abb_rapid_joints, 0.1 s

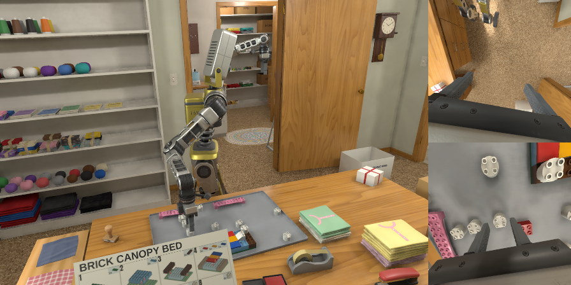R joints -52 18 75 86 -126 87 -90, -83 -607 53, 0 0 -100, 34 -94 0, 45. L joints -14 138 35 81 136 -106 19, 385 337 568, 0 0 -100, 0 100 0, 110. Torso joints 470. Base. Camera 48 -1600 795, -1 94 -35, 100 -1 -4
T_ROB_R: MoveAbsJ [-51.9,17.6,75.5,86.5,-125.7,86.8,-90.2], vmax, fine, tool0;
T_ROB_R: g_MoveTo 44.5;
T_ROB_L: MoveAbsJ [-14.3,138.3,34.7,80.5,135.6,-106.2,18.9], vmax, fine, tool0;
T_ROB_L: g_MoveTo 110.0;
Set_torso [469.7];
Set_base [0.0,0.0,0.0];

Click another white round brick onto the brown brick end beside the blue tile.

T_ROB_R: MoveAbsJ [-51.4,17.7,74.7,85.3,-126.1,85.6,-90.6], vmax, fine, tool0;
